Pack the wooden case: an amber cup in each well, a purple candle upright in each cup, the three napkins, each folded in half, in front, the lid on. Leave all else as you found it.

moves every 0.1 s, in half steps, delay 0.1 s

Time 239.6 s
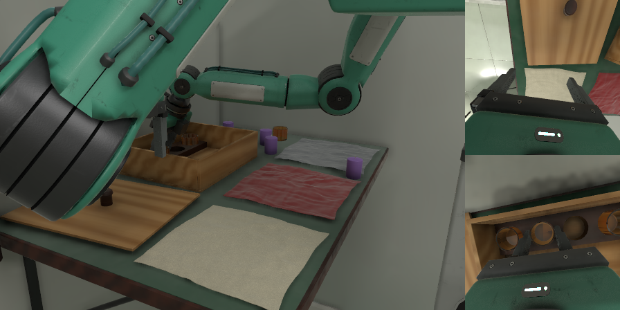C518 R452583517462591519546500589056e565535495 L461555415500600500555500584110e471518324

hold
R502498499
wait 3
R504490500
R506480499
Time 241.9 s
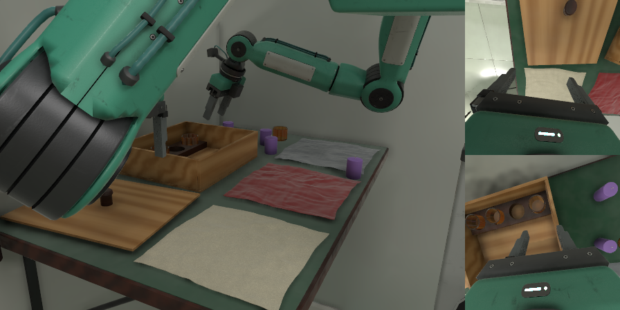C518 R492562543465591524555500583059e601534509 L461555415500600500555500584110e471518324

R578500558500508500500
R578498555500506500500
R578498555500506500500
R578500555500508500500
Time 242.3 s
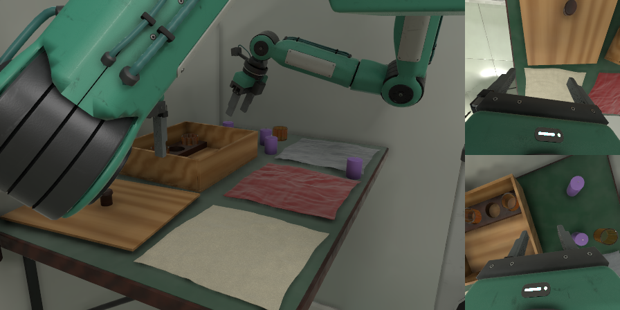C518 R510562557466591525560500580062e615531512 L461555415500600500555500584110e471518324

R575500555
R576498556502506499503
R579498557502508499500
R578500555500508500500
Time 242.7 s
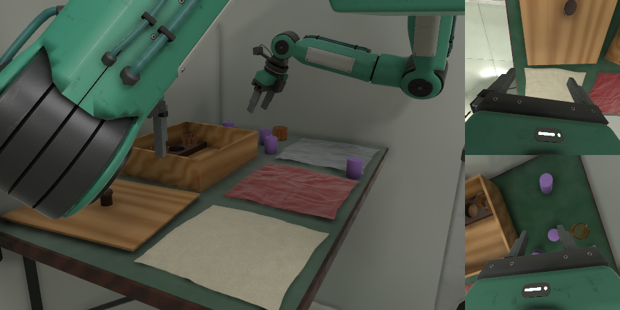C518 R526562569467591527564500577065e627526515 L461555415500600500555500584110e471518324

R576502552500506500500
R570504549500506500500
R554516539
R537532527500504500500
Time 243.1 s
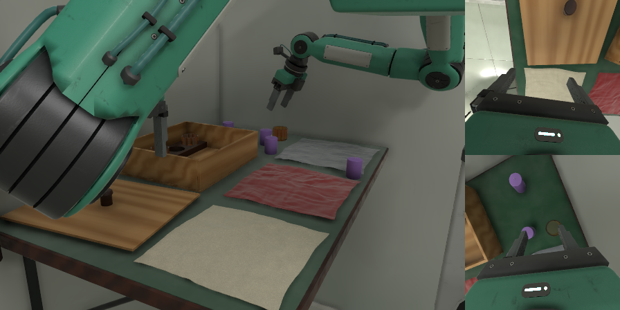C518 R540563579468591528567500575065e637521515 L461555415500600500555500584110e471518324

R517544513
R503550505
R497550502502500499500
R494548501
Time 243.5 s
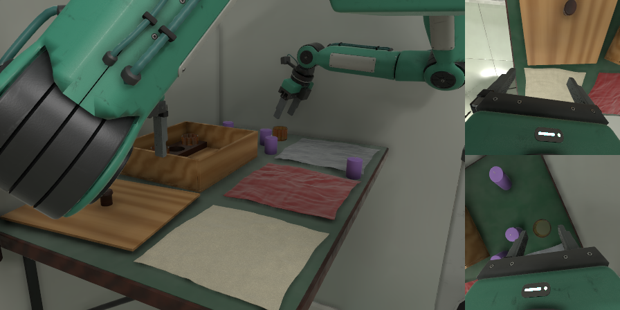C518 R543573582469591528567500574065e636523513 L461555415500600500555500584110e471518324

R494544501
R494540501
R496528500
R497516499
